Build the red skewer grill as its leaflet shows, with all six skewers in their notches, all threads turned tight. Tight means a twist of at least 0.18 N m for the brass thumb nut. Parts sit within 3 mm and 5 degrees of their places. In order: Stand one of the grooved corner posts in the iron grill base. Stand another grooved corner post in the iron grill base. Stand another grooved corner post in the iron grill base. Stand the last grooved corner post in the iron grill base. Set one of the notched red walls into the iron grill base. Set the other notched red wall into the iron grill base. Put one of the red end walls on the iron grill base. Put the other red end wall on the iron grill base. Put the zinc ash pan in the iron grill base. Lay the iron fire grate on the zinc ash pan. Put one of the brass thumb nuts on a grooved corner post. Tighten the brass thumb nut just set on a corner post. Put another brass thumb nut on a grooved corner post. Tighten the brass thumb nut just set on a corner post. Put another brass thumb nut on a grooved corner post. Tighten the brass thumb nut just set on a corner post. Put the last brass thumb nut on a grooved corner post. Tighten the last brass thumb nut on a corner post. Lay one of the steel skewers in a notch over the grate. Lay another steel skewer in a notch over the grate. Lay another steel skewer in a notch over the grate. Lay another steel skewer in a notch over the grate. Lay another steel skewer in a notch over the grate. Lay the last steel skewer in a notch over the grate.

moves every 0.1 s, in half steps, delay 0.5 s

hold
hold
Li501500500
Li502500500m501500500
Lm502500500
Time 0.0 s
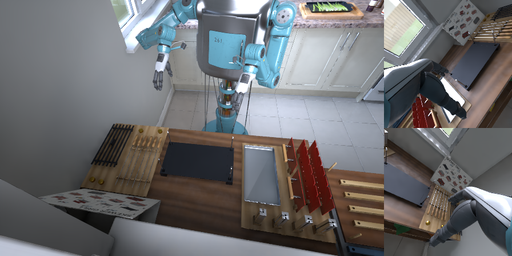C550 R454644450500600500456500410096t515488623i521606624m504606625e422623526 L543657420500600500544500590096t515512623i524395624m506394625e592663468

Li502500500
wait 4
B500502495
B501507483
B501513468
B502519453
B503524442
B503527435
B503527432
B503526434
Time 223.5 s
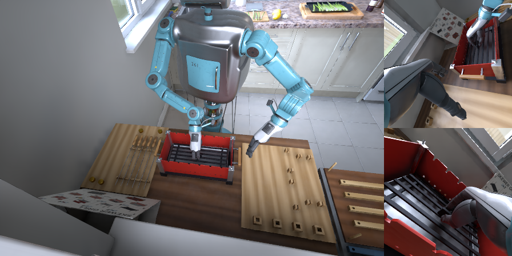C550 R490710379501599490482490402001t515538624i521554625m505555624e440650456 L558676367500600500581500558096t515513623i521396625m504394625e617655432

Ri499480490
hold
Ri498481491m500489494
hold
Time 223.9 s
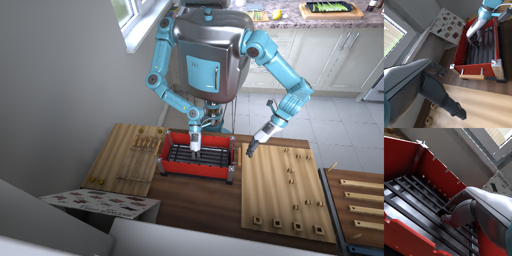C550 R490710379501599490482490402001t515538624i523554625m504555624e440650456 L558676367500600500581500558096t515513623i521396625m504394625e617655432

hold
Rm501490495
hold
hold
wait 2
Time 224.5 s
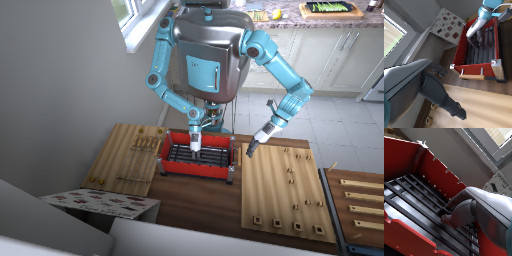C550 R490710379501599490482490402001t515538624i522554625m503555624e440650456 L558676367500600500581500558096t515513623i521396625m504394625e617655432

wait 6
R500504500t502518493i499489495m501494497
R500502500t500503499i500498499m500499499
Rt500499500i500501500m500501500
R500500498t500499500i499501500m500501500
R500490500t500498500i500502500m500502500
R500476500t500498500i500502500m500503500
R500456500t500493500i500509500m500507500
R498438498t500489500i499512499m500511500
R500422500i499510499
R500412500i499505500m501506500
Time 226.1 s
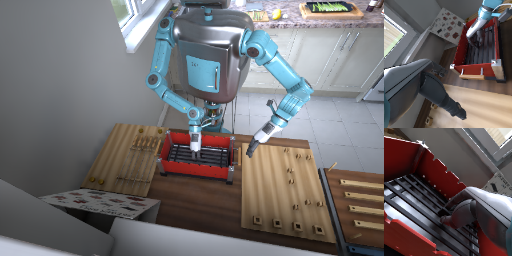C550 R490710379501599490482490402006t515536624i522557626m503557625e440650456 L558676367500600500581500558096t515513623i521396625m504394625e617655432

R500416500m501502501
R500430500
R500448500t501500500e492468485
R500466500e493468487
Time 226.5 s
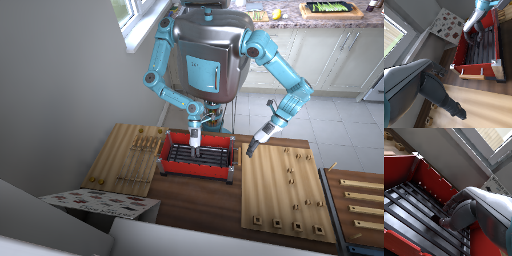C550 R490700379501599490482490402023t514528624i522566625m503566625e438647455 L558676367500600500581500558096t515513623i521396625m504394625e617655432

R500484500
R500494500
hold
hold
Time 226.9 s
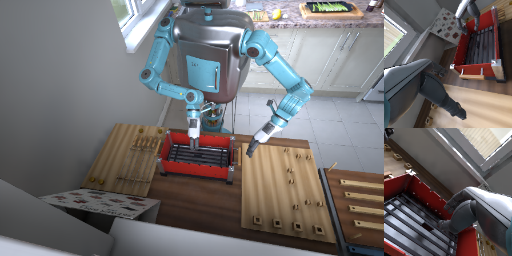C550 R490683379501599490482490402030t514524624i521569625m504569626e435641453 L558676367500600500581500558096t515513623i521396625m504394625e617655432

Ri500501500
Rt500494502i500508502m500495497
Rt500482502i498520502m501482483
Rt500472501i496528500m501476466
Rt501472498i495527496m502482458
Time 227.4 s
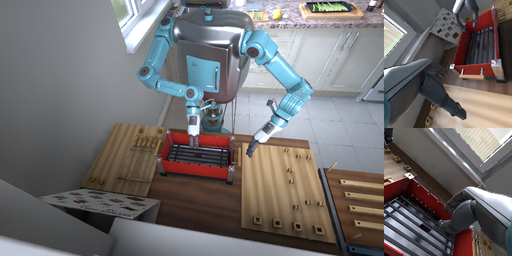C550 R490680379501599490482490402030t515524624i521569625m504569626e434637451 L558676367500600500581500558096t515513623i521396625m504394625e617655432

Rt500479497i496517496m501492471
Rm501499483
Rm500500492
hold
hold
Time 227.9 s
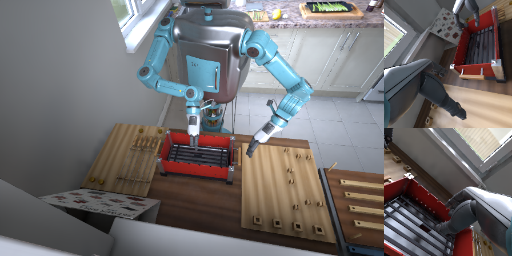C550 R490680379501599490482490402046t515508626i519588628m505551608e434637451 L558676367500600500581500558096t515513623i521396625m504394625e617655432

R487500509t500510502i500489502
R472500517500498500500t500515502i500483502
R450502531502496500500t500515501i500484501
R433504543502496500500t500510500i500488500
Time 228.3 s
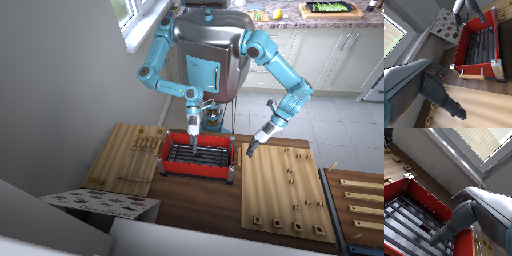C550 R490680379501599490482490402071t515488623i515605624m506544576e434637451 L558676367500600500581500558096t515513623i521396625m504394625e617655432

R418504552502494500500t500509500i500489500e414498549
R411502557502494500500t500511500i500488500e409492559
R407502561504494500500t500511500i500495500e412490567
R407504561504494500500t500509500i500496500e418490576
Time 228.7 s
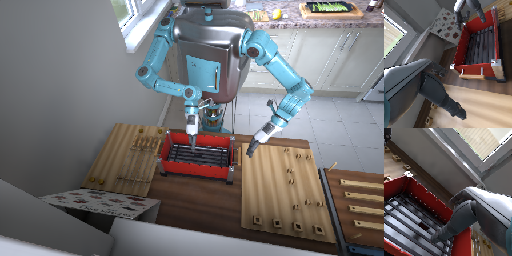C550 R488680381501599490483490402059t515496625i515595626m506544574e431637453 L558676367500600500581500558096t515513623i521396625m504394625e617655432

R405504560504494500500t500500499i500495499e423486584
R405504560504494500500t500498500i500498500e428482589
R405502560504494500500t500499500e436478594
R407504561504494502500t500505500i500497500e443474597
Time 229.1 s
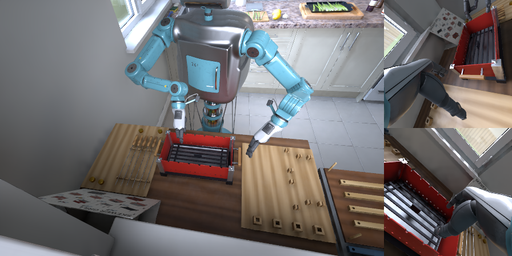C550 R472681391501600490487491401037t515509625i515580626m506544574e414637463 L558676367500600500581500558096t515513623i521396625m504394625e617656432

R407504561504494500500t500502500i499500500
R407504561504494500500t500503500i500498500
R407502561502494500500i500502500
R405504560502494500500
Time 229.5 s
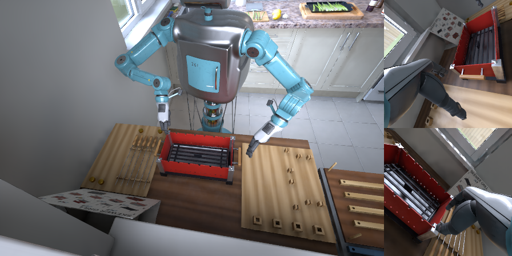C550 R452681405501600493491493401029t515515624i516574625m506544574e397634481 L558676367500600500581500558096t515513623i521396625m504394625e617655432

R407506561504492500500
R407512559504492500500
R414532553504492500500
R425556546504492502500
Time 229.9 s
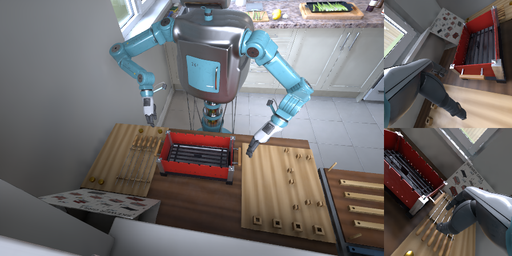C550 R432682418501600495496495400027t515517625i515574625m506544574e387629502 L558676367500600500581500558096t515513623i521396625m504394625e617655432

R446580534504492502500
R465596522502494500500e503518494
R485598508502494500500
R496588502502494502500
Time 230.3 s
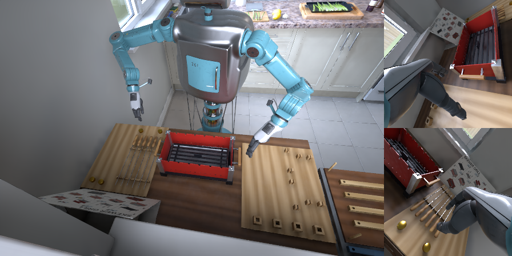C550 R415683429501600496500496400026t515518625i515575625m506544574e384622523 L558676367500600500581500558096t515513623i521396625m504394625e617655432

R500568500
R500544500
R500520500
hold
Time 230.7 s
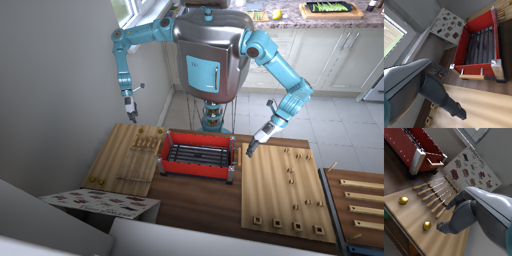C550 R401696438501600499506499400026t515518625i515575625m506544574e385623529 L558676367500600500581500558096t515513623i521396625m504394625e617656432

R500500500
hold
hold
hold
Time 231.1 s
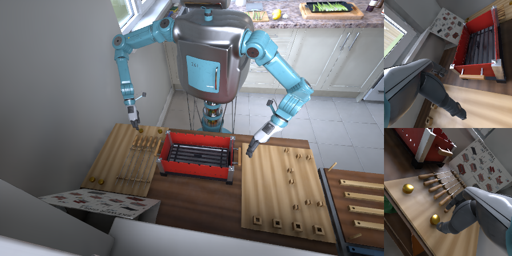C550 R400714439500600500509500400026t515518625i515575625m506544574e386629524 L558676367500600500581500558096t515513623i521396625m504394625e617656432

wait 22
R500510500502498500500
R500522500
R502532500
R502538500t500503500i500498500
R500536500t500506500i500495500
R500528500
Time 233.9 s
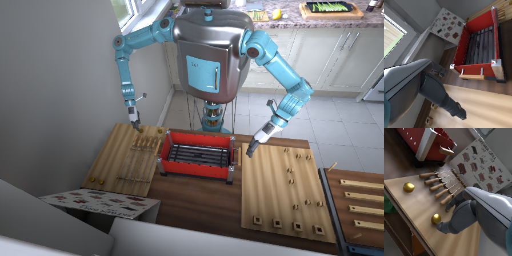C550 R400715439500600500509500400026t515518625i515575625m506544574e386629524 L558676367500600500581500558096t515513623i521396625m504394625e617656432

Rt500505500i500495500
R500504500t500505500i500495500
Rt500505500i500495500
Rt500505500i500495500
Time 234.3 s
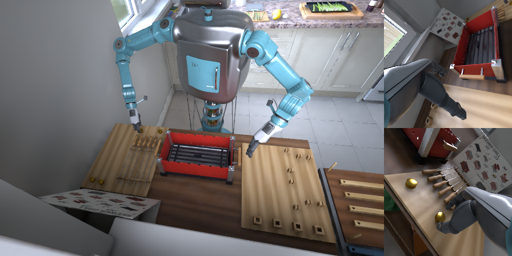C550 R400721439500600501510501401026t515519625i515575625m506544574e387632522 L558676367500600500581500558096t515513623i521396625m504394625e617656432

Rt500505500i500495500
Rt500503499i500497499
Rt500507498i500494498m500500498
Rt500511497i501490497m500500497
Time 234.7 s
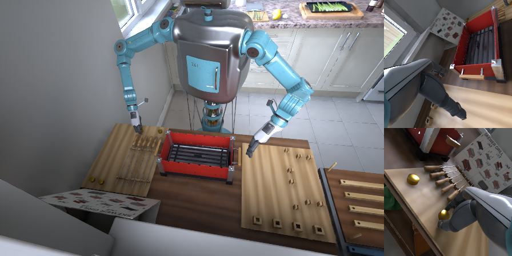C550 R400724439500600501510501401017t516525625i516570625m506544574e387634521 L558676367500600500581500558096t515513623i521396625m504394625e617656432

Rm500500497
Rt501511497i501489497m500500497
Rm500500497
Rm500500497
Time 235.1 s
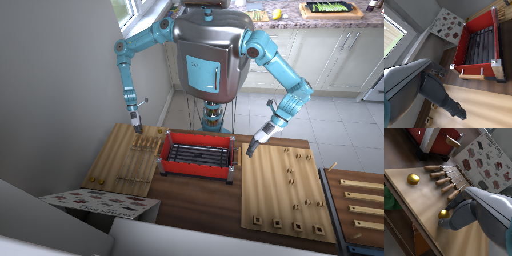C550 R400724439500600501510501401012t516528625i516567626m506544574e387634521 L558676367500600500581500558096t515513623i521396625m504394625e617656432

R500488498m500500497
R500472500500498500500
R500446500500494500500m500500497
R500424500500488500500
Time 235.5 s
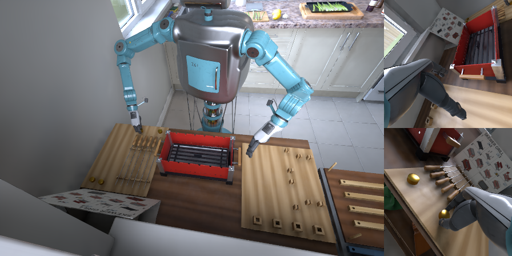C550 R400724439500600501510501401011t515529624i515566625m506544570e387634521 L558676367500600500581500558096t515513623i521396625m504394625e617656432

R500406498500482500500m500500497
R500396500500476500500
R506390497500472498500e492448517
R515390492500472498500
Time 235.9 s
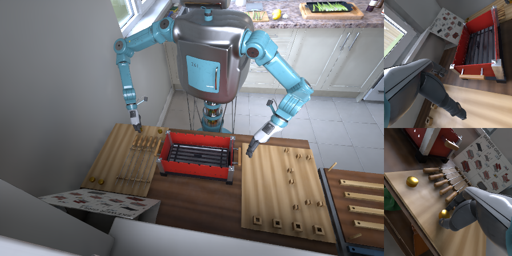C550 R400721439500600501511501401011t515529624i515566625m506544567e387633521 L558676367500600500581500558096t515513623i521396625m504394625e617656432

R541414476500470500500m500501499
R569444459500468500500
R586472447502470500500
R594490444502472498500
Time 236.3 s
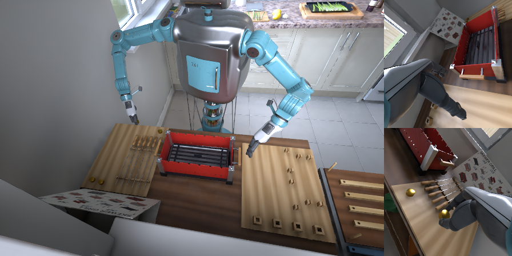C550 R400700439499600500525500403011t515529624i515566625m506544564e385623526 L558676367500600500581500558096t515513623i521396625m504394625e617656432

R597498442500474498500e508510408
R597500442498474500500e514508407
R595500442498474500500e520510408
R595500442500476500500e528512404
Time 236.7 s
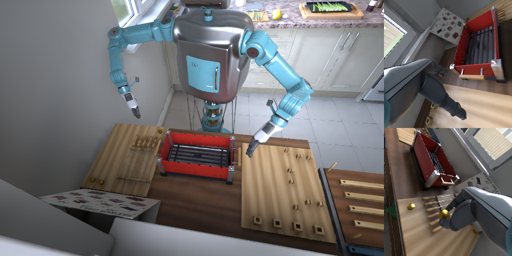C550 R410685433499600500546500411011t515529624i515566625m506545563e384617523 L558676367500600500581500558096t515513623i521396625m504394625e617656432

R590500445500478500500e534512411
R581498452498478500500e534510423
R558506466498482500500e530510441
R534512480500488500500
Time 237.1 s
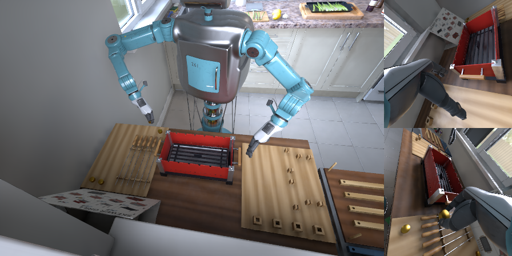C550 R428684422500600500560500420011t515529624i515566625m506545563e385620504 L558676367500600500581500558096t515513623i521396625m504394625e617655432

R515510490500494500500
R506504497
hold
hold
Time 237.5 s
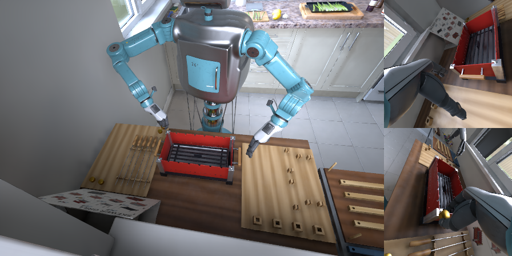C550 R449684409499600500575500433011t515529624i515566625m506545563e391622485 L558677367500600500581500558096t515513623i521396625m504394625e617655432

hold
hold
hold
hold
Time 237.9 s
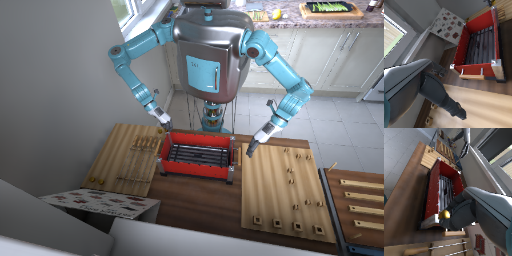C550 R452686407499600500577501436011t515529624i515566625m506545563e394623480 L558676367500600500581500558096t515513623i521396625m504394625e617655432

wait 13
R500502500
R498504502
R498508502
R500510500
R500510500
R500510500
R500510500
R500510500
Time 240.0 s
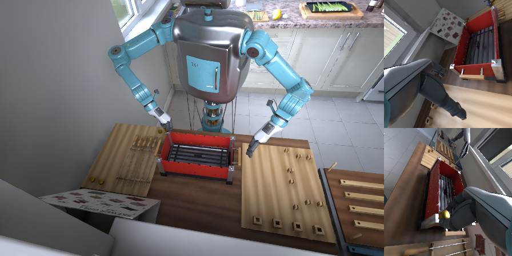C550 R452686407499600500577501436011t515529624i515566625m506545563e394624480 L558676367500600500581500558096t515513623i521396625m504394625e617655432

R500508500
hold
hold
hold
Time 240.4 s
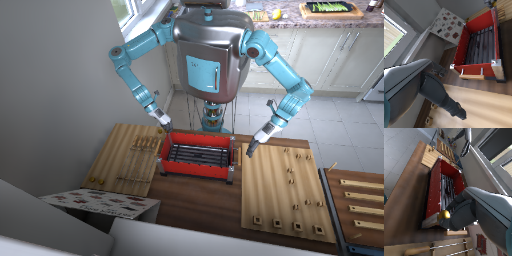C550 R451689407499600500577501436011t515529624i515566625m506545563e394625480 L558676367500600500581500558096t515513623i521396625m504394625e617655432

hold
hold
hold
hold
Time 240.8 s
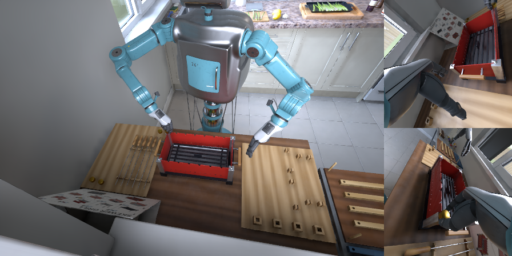C550 R451690407499600500577500436011t515529624i515566625m506545563e395626480 L558676367500600500581500558096t515513623i521396625m504394625e617655432

Rt500510498i502490498
Rt500505499i501495499
R502500502t500499500i499500500
R510502519i500501500
R515504534500498498500t500499500i500502500
R497504530t500498500i500501500
R477502512t500493500i500506500m500499504
R473500487t500492500i500506500m500498507
R477500471i500505500m500499508
R469500473m500500506
R461500486m500500505
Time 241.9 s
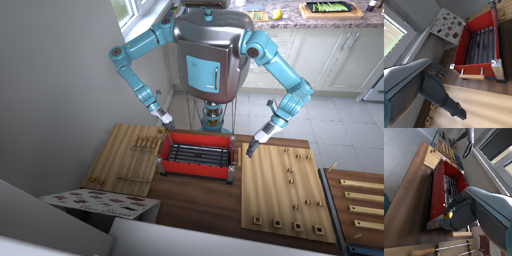C550 R453691412500600500577500437013t515528624i515568625m506545563e394626482 L558676367500600500581500558096t515513623i521396625m504394625e617656432

R461500508i499494499
R470500517i500491499m500500502
R501502488i501488499e505494487
R538502462i502488499
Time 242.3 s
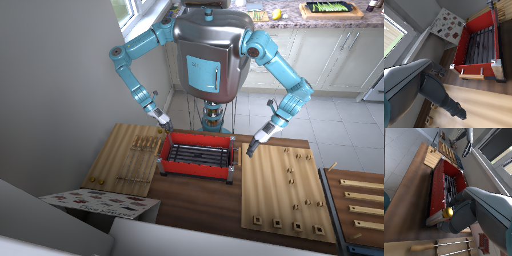C550 R449691410501600500578500437026t515520624i516579626m506543570e393626483 L558676367500600500581500558096t515513623i521396625m504394625e617656432

R561500492i502493500
R558498540i501499500
R521498548i500503501
R484500522
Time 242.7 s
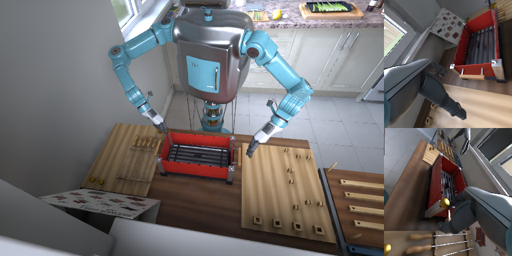C550 R442691410500600500577500436027t515520624i513579625m506543574e392626486 L558676367500600500581500558096t515513623i521396625m504394625e617656432

R475500489
R479500474i500501500
R471500475
R463502488i499496499
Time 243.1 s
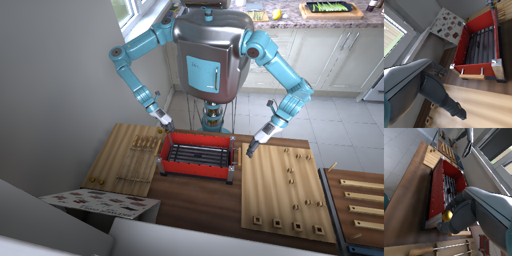C550 R453691411500600500578500437022t515520624i516571625m506543574e394626481 L558676367500600500581500558096t515513623i521396625m504394625e617656432

R461502508i499493499
R468500517i500490499
R501500490i502487499e505494487
R538502462i502487499e525498450
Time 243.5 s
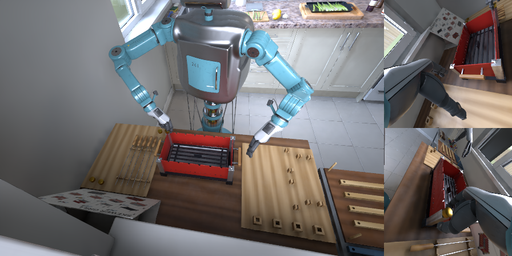C550 R450690410501600500578500437026t515520624i516578626m506543574e393626483 L558676367500600500581500558096t515513623i521396625m504394625e617656432

R561500492i502492500
R558500542i501498500
R521500548i500503501
R484500520i500504500
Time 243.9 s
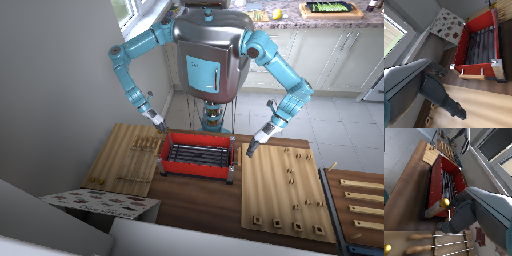C550 R442690410500600499577500436028t515520624i513581625m506543574e392626486 L558677367500600500581500558096t515513623i521396625m504394625e617656432

R475500489
R479500474i499502500
R471500475
R461502486
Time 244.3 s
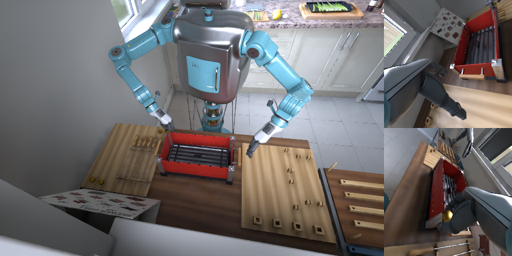C550 R453691412500600500578500437022t515520624i516569625m506543574e394625481 L558676367500600500581500558096t515513623i521396625m504394625e617656432

R461502508i499493500
R472502519i500490499
R513502495i502488499e505494488
R552502467i503487499
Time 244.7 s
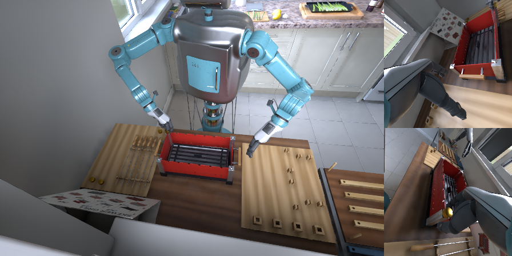C550 R450691411500600500578500437026t515520624i516578625m506543574e393625483 L558676367500600500581500558096t515513623i521396625m504394625e617656432

R552500469i502492499
hold
Ri500503501
Ri499505501
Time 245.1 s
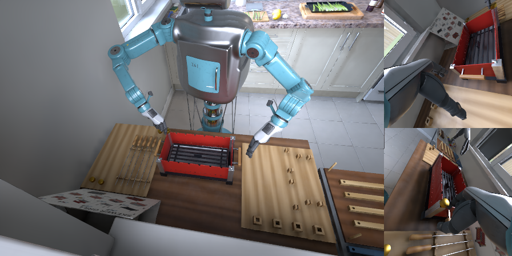C550 R442691410500600499577499436027t515520624i513579625m506543574e392626486 L558676367500600500581500558096t515513623i521396625m504394625e617656432

hold
R504500504i500502500
R517500528
R527500551
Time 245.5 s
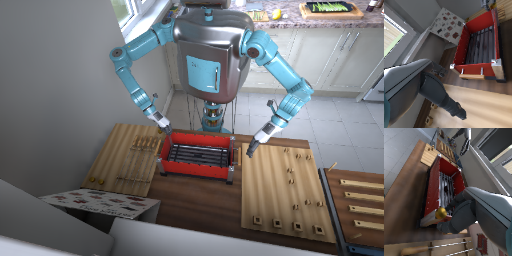C550 R450691405500600500577500437022t515520624i516569624m506543574e395625479 L558676367500600500581500558096t515513623i521396625m504394625e617656432

R506500541
R480500516
R473500489
R478500476
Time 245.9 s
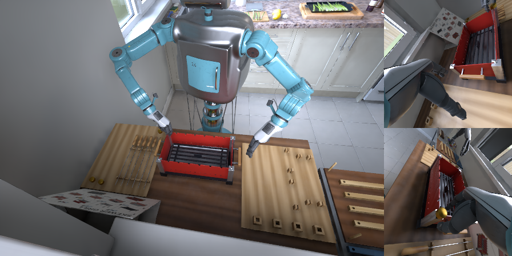C550 R450691406500600500577500437024t515520624i515574625m506543574e395625479 L558676367500600500581500558096t515513623i521396625m504394625e617656432

R472500475i499498500
R463502486e498494502
R461502508i499493499
R468502519i500490499
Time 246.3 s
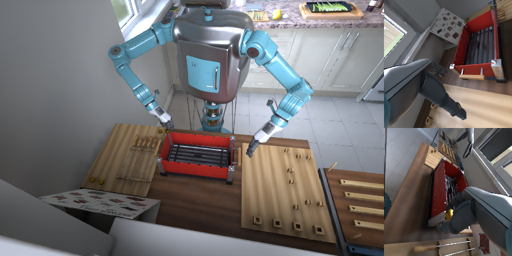C550 R450691413500600500578500437024t515520624i516575625m506543574e392625484 L558676367500600500581500558096t515513623i521396625m504394625e617656432

R501502490i501488499
R538502464i502488499
R561500492i502493499
R560500541i501498500
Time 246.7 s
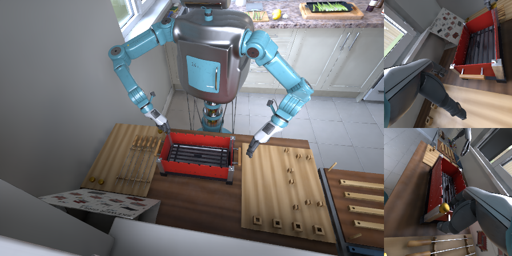C550 R445690409500600500578499437028t515520624i514581626m506543574e393625483 L558676367500600500581500558096t515513623i521396625m504394625e617656432

R521500548i500503501e483488524
R484498522i500504501
R473500489
R479502472i499502500
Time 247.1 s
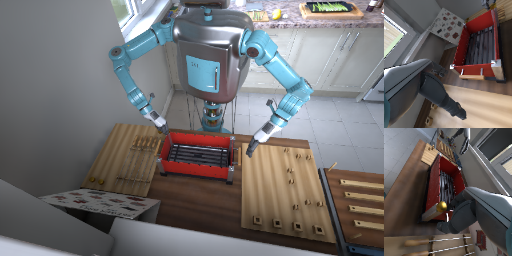C550 R446691406500600500577500437023t515519624i515571625m506543574e394625481 L558676367500600500581500558096t515513623i521396625m504394625e617655432

R471500475
R463500488i498496499
R461500508
R468500517i501490499
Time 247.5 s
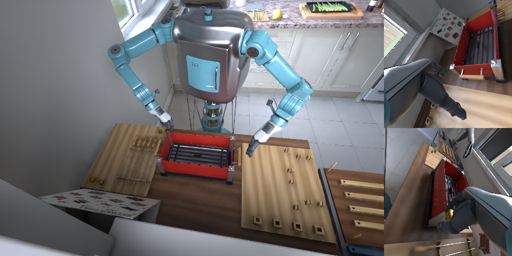C550 R451691413500600500577500437023t515520624i515573625m506543574e392624484 L558676367500600500581500558096t515513623i521396625m504394625e617655432

R501502490i502488499
R538502464i503487499
R561500492
R558500540i501497500e496488502
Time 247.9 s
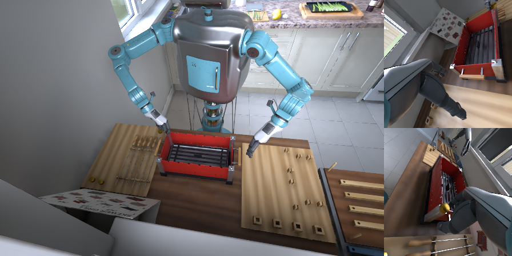C550 R445691409500600500578500437028t515520624i513582626m506543574e393625483 L558677367500600500581500558096t515513623i521396625m504394625e617656432

R521500548i500502501
R484500522i499504501
R473502489
R479500472i499502500
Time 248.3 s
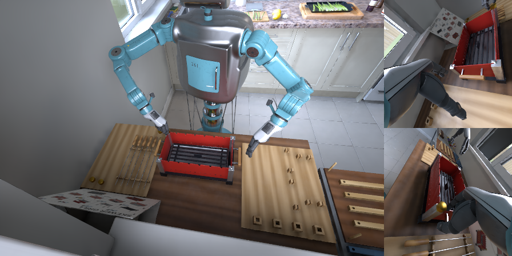C550 R447691406500600500577500437022t515519624i515571624m506543574e394625481 L558676367500600500581500558096t515513623i521396625m504394625e617655432

R473500473
R463500488
R459502508i500494499
R468502517i501491499
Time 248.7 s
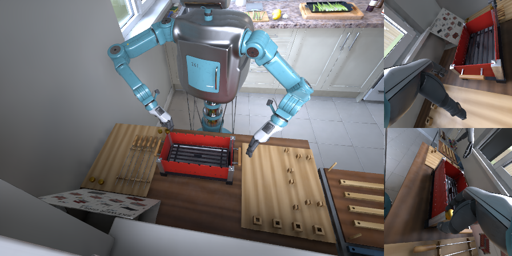C550 R451691413500600500578500437024t515520624i516574626m506543574e392624484 L558676367500600500581500558096t515513623i521396625m504394625e617656432

R501500490i502488499
R538500464i503488499
R561500492i502492500e518494466
R560500541i501498500
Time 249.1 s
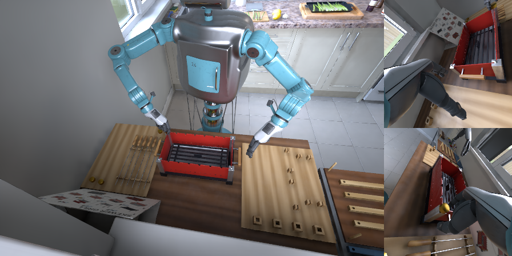C550 R445691409500600500578500437028t515520624i514582626m506543574e393624483 L558677367500600500581500558096t515513623i521396625m504394625e617656432

R521498548i500502501
R484500522i499504501
R473502489
R479502472i499502500
